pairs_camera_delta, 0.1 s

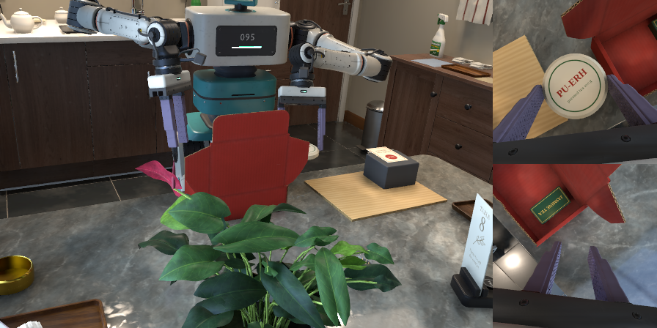R -170 -60 1251, 10 96 24, -36 26 -90, 42. L 154 -50 1409, -1 100 0, -100 -1 -9, 99. Base. Camera 660, 5 -91 -40

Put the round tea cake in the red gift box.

R: position x=+3 y=-11 z=-7 rotation rx=+1.4 ry=-9.0 rz=-0.6 | L: position x=-44 y=+10 z=-14 rotation rx=-0.2 ry=-4.2 rz=-1.6 grip=-10 | base forward=+0 left=+0 turn_left=+0.0
